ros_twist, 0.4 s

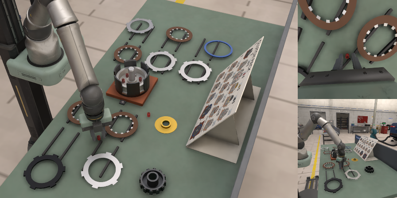R 467 -301 20, 0 0 -100, 77 64 0, 27. Base. Camera 1011 -1057 1178, -28 63 -73, 92 39 -1

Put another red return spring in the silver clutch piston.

twist: {linear: {x: 0.000, y: 0.000, z: 0.000}, angular: {x: 0.00, y: 0.00, z: 0.00}}
gripper: {position: 0.007}
cmd_vel: {linear: {x: 0.000, y: 0.000}, angular: {z: 0.000}}
